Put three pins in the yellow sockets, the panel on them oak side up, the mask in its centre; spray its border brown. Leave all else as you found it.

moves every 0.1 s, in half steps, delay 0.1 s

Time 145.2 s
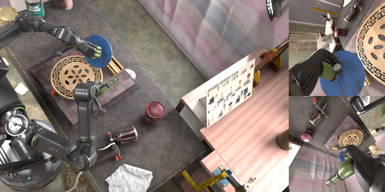C561 R515788411568526569460591504096t515488623i521606624m504606626r488607621l473601604e493804330 L493839486538578550423497564020t515469624i522435625m503434625r488439622l472437609e399827517

L471500478470484513500t501482494i499512496m501507497
L471502478469486512500
L473506480469486512500
L475510484472486511500
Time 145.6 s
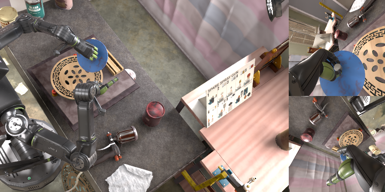C561 R515788411568526569460591505096t515488623i521606624m504606626r488607621l473601604e493804330 L487841480525591534416503555020t515469624i522435625m504434625r488439622l472437609e399829517

L476512485472486511500
L475516486472486511500t501481493
L477516488472486511500
L477520488473486512500
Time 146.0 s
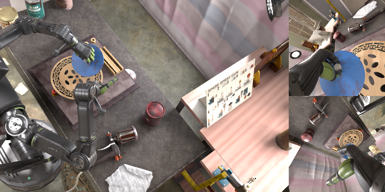C561 R515788411568526569460591505096t515488623i521606624m504606626r488607621l473601604e493804330 L482844476514598516411506545020t515469624i522435625m504434625r488439622l472437609e398833517

L478522489474488511500t501480493i498513496m501508497
L480524490473488510500
L480526493473486510500t502479493
L479528492474486511500
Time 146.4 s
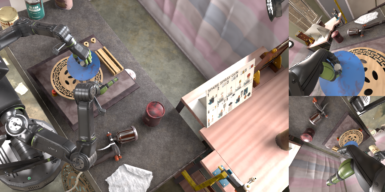C561 R515788411568526569460591505096t515488623i521606624m504606626r488607621l473601604e493804330 L478849473505600497406506535020t514469624i521435625m504434625r488439622l472437609e394838517

L479528492474488511500
L480528493474488511500e476524502
L480528493476488509500
L482526491478490509500
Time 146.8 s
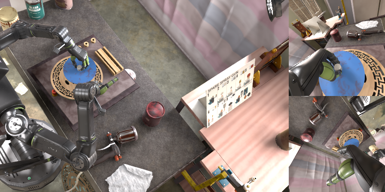C561 R515788411568526569460591505096t515488623i521606624m504606626r488607621l473601604e493804329 L474856470499597478403504525020t515469624i521435625m504434625r488439622l472437609e390844517

L486518495484492505500
L490512497489494504500
L494506498493498502500
hold
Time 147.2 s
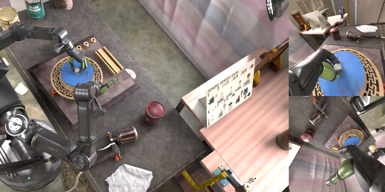C561 R515788411568526569460591504096t515488623i521606624m504606626r488607621l473601604e493804329 L471861469495594465402502518020t514469624i521435625m504434625r488439622l472437609e386849517

L497496500500500500500
hold
Lt502480493m500508497
hold
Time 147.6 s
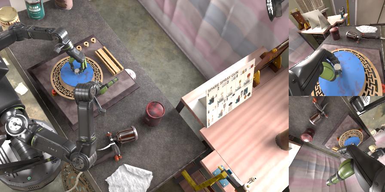C561 R515788411568526569460591505096t515488623i521606624m504606626r488607621l473601604e493804329 L471861468495593464402501518020t514469624i521435625m504434625r488439622l472437609e385849517

hold
hold
hold
hold
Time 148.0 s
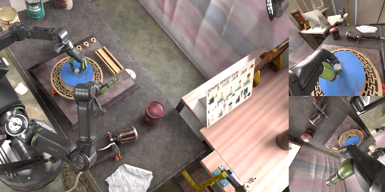C561 R515788411568526569460591505096t515488623i521606624m504606626r488607621l473601604e493804329 L471861468495593464402501518020t514469624i521435625m503434625r488439622l472437609e386849517

hold
hold
hold
hold
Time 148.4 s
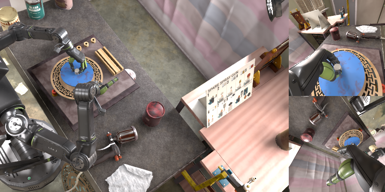C561 R515788411568526569460591505096t515488623i521606624m504606626r488607621l473601604e493804329 L471861468495593464402501518020t514469624i521435625m503434625r488439622l472437609e386849517

hold
hold
hold
hold
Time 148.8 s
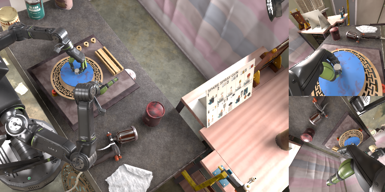C561 R515788411568526569460591505096t515488623i521606624m504606626r488607621l473601604e493804329 L471861468495593464402501518020t514469624i521435625m503434625r488439622l472437609e386849517

hold
hold
hold
hold
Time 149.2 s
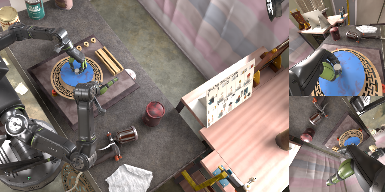C561 R515788411568526569460591505096t515488623i521606624m504606626r488607621l473601604e493804329 L471861468495593464402501518020t514469624i521435625m503434625r488439622l472437609e386849517

hold
hold
hold
hold
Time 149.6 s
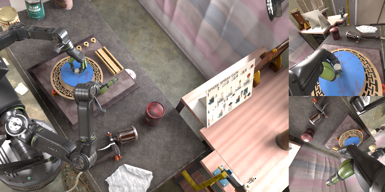C561 R515788411568526569460591505096t515488623i521606624m504606626r488607621l473601604e493804329 L471861468495593464402501518020t514469624i521435625m503434625r488439622l472437609e386849517

hold
hold
hold
hold
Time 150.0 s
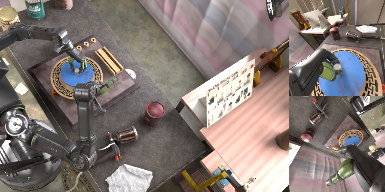C561 R515788411568526569460591505096t515488623i521606624m504606626r488607621l473601604e493804329 L471861468495593464402501518020t514469624i521435625m503434625r488439622l472437609e386849517

hold
hold
hold
hold
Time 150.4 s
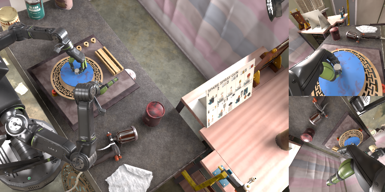C561 R515788411568526569460591505096t515488623i521606624m504606626r488607621l473601604e493804329 L471861468495593464402501518020t514469624i521435625m503434625r488439622l472437609e386849517

hold
hold
L497502498504500498500
L495508496507500498500
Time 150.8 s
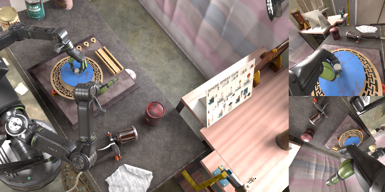C561 R515788411568526569460591505096t515488623i521606624m504606626r488607621l473601604e493804329 L471861468495593464402501518020t514469624i521435625m503434625r488439622l472437609e386849517

L495512494508500499500
L494512495510500497500
L495512496508500499500
L497516498506500499500
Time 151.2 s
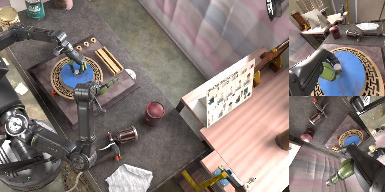C561 R515788411568526569460591505096t515488623i521606624m504606626r488607621l473601604e493804329 L471864468496595470402502518020t514469624i521435625m503434625r488439622l472437609e385850516

L497518498
L496518499
L496514502
L497514500
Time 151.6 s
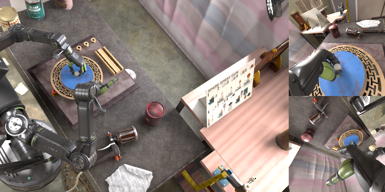C561 R515788411568526569460591505096t515488623i521606624m504606626r488607621l473601604e493804329 L470868467496596472402502518020t514469624i521435625m503434625r488439622l472437609e384851516

hold
hold
hold
hold
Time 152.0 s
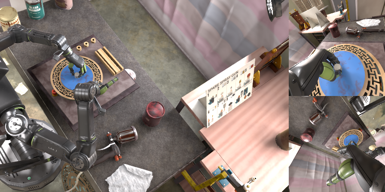C561 R515788411568526569460591504096t515488623i521606624m504606626r488607621l473601604e493804329 L470870467497596472402502518020t514469624i521435625m503434625r488439622l472437609e384852516

hold
hold
hold
hold
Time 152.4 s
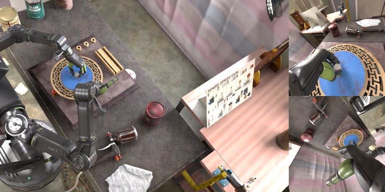C561 R515788411568526569460591504096t515488623i521606624m504606626r488607621l473601604e493804329 L470870467496596472402502518020t514469624i521435625m503434625r488439622l472437609e384852516

L497498500
hold
hold
Lt501481494
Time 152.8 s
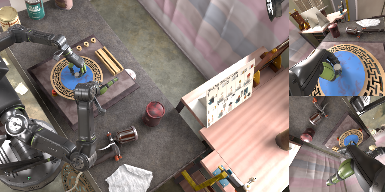C561 R515788411568526569460591505096t515488623i521606624m504606626r488607621l473601604e493804329 L470870467497596472402502518020t515469624i521435625m503434625r488439622l472437609e384852516

hold
hold
hold
hold
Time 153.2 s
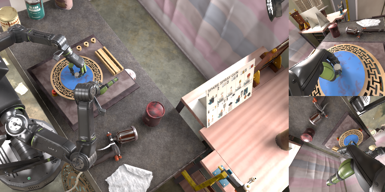C561 R515788411568526569460591505096t515488623i521606624m504606626r488607621l473601604e493804329 L470870467497596472402502518020t514469624i521435625m503434625r488439622l472437609e384852516

hold
hold
hold
hold
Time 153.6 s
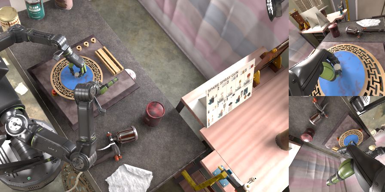C561 R515788411568526569460591505096t515488623i521606624m504606626r488607621l473601604e493804329 L470870467496596472402502518020t514469624i521435625m503434625r488439622l472437609e384852516

hold
hold
hold
hold
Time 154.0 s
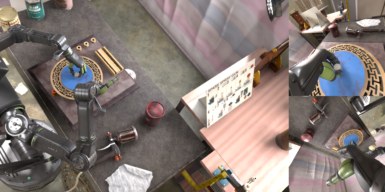C561 R515788411568526569460591505096t515488623i521606624m504606626r488607621l473601604e493804329 L470870467496596472402502518020t514469624i521435625m503434625r488439622l472437609e384852516

hold
hold
hold
hold
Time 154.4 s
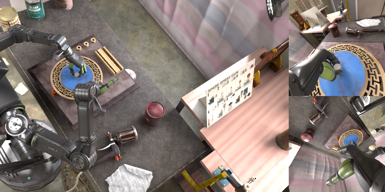C561 R515788411568526569460591505096t515488623i521606624m504606626r488607621l473601604e493804329 L470870467496596472402502518020t514469624i521435625m503434625r488439622l472437609e384852516

hold
hold
hold
hold
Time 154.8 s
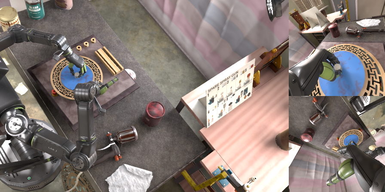C561 R515788411568526569460591505096t515488623i521606624m504606626r488607621l473601604e493804329 L470870467496596472402502518020t514469624i521435625m503434625r488439622l472437609e384852516

hold
hold
hold
hold
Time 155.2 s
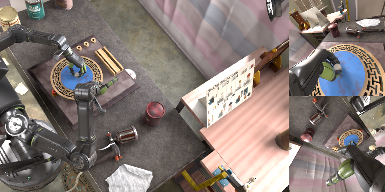C561 R515788411568526569460591505096t515488623i521606624m504606626r488607621l473601604e493804329 L470870467496596472402502518020t514469624i521435625m503434625r488439622l472437609e384852516

hold
hold
hold
hold
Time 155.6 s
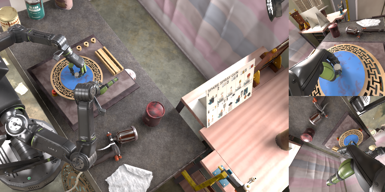C561 R515788411568526569460591505096t515488623i521606624m504606626r488607621l473601604e493804329 L470870467496596472402502518020t514469624i521435625m503434625r488439622l472437609e384852516

hold
hold
hold
hold
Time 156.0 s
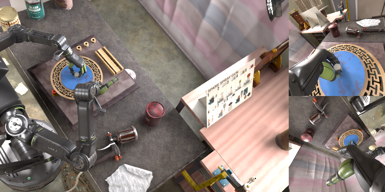C561 R515788411568526569460591505096t515488623i521606624m504606626r488607621l473601604e493804329 L470870467496596472402502518020t514469624i521435625m503434625r488439622l472437609e384852516

hold
hold
hold
hold
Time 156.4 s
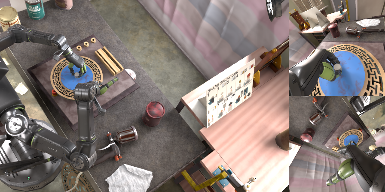C561 R515788411568526569460591505096t515488623i521606624m504606626r488607621l473601604e493804329 L470870467496596472402502518020t514469624i521435625m503434625r488439622l472437609e384852516

hold
hold
hold
hold
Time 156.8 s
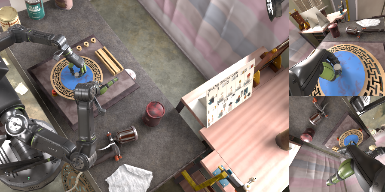C561 R515788411568526569460591505096t515488623i521606624m504606626r488607621l473601604e493804329 L470870467496596472402502518020t514469624i521435625m503434625r488439622l472437609e384852516

hold
hold
hold
hold
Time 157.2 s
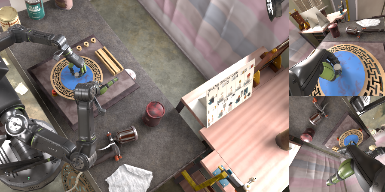C561 R515788411568526569460591505096t515488623i521606624m504606626r488607621l473601604e493804329 L470870467496596472402502518020t514469624i521435625m503434625r488439622l472437609e384852516

hold
hold
Lt500486496i500510497m501506498
Lt500495499i500503499m500502499
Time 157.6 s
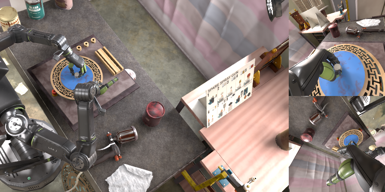C561 R515788411568526569460591505096t515488623i521606624m504606626r488607621l473601604e493804329 L470870467496596472402502518020t514469624i521435625m503434625r488439622l472437609e384852516

Lt500501500i500499500m500499500r500499500l500499500
L497498500t500503500i499497500m500497500r500496500l500496500
Lt500505500i500495500m500495500r500494500l500494500
Lt500514500i500488500m500489500r500485500l499485500
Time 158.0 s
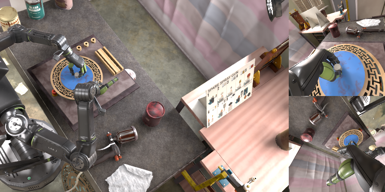C561 R515788411568526569460591505096t515488623i521606624m504606626r488607621l473601604e493804329 L470870467497596472402502518024t514472624i521433625m503432625r488437622l472436609e384852516

Lt501511500i500491500m500492500r500487500l500487500
hold
hold
hold
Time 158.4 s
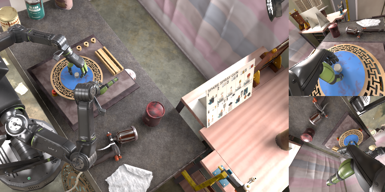C561 R515788411568526569460591505096t515488623i521606624m504606626r488607621l473601604e493804329 L470870467497596472402502518046t515483624i521422625m503422625r487423622l472421609e384852516

L497496500t500505500i500495500m501495500r500495500l500494500
L497480500t500517500i500483500m501483500r500484500l500484497
L497460500t500523500i500475499m500473500r500474501l500477493
L497442500t500519499i500482499r500478500
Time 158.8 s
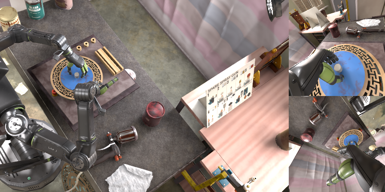C561 R515788411568526569460591505096t515488623i521606624m504606626r488607621l473601604e493804329 L470869467496596472402502518060t515490624i521415626m504415626r487415622l472413609e384852516

L500436503503500500500t500513498r500488499
L516444525510504497500t500506499i500496500
L534462551518508496500m500499500
L547488568524510495500
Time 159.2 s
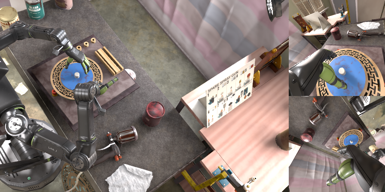C561 R515788411568526569460591505096t515488623i521606624m504606626r488607621l473601604e493804329 L472857469497597475402502519096t515512623i521396625m504394625r487394622l472396602e389845517

L550510573525510494500
L554520575526510492500
L551520576526510492500
L550520573528512493500
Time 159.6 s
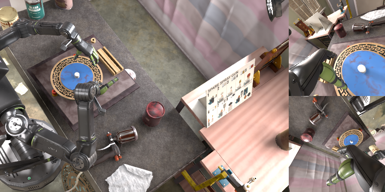C561 R515788411568526569460591504096t515488623i521606624m504606626r488607621l473601604e493804329 L484858485500600493404502527096t515512623i521396625m504394625r487393622l472396602e394840517

L550520573528512493500
L545518564523510492500
L536514555520508493500
L524510541516506495500
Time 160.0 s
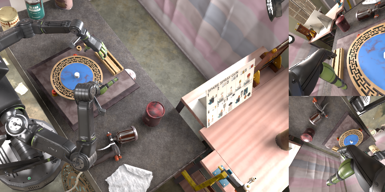C561 R515788411568526569460591505096t515488623i521606624m504606626r488607621l473601604e493804329 L495862501505599511406500535096t515512623i521396625m504394625r487393622l472396602e399837514

L515506526511502496500
L506502512
hold
hold
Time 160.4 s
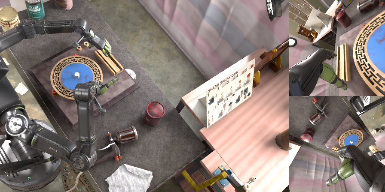C561 R515788411568526569460591505096t515488623i521606624m504606626r488607621l473601604e493804329 L500864508508598519407500537096t515512623i521396625m504394625r487393622l472396602e402836513

hold
hold
B500500497
B500500490
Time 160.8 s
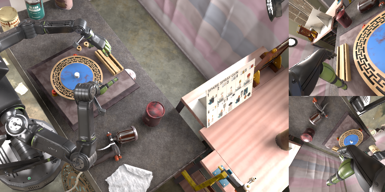C561 R515788411568526569460591505096t515488623i521606624m504606626r488607621l473601604e493804329 L500864508508598519407500537096t515512623i521396625m504394625r487393622l472396602e402836513

L497496500 B499500479
B498500467
B498500456
B498501447
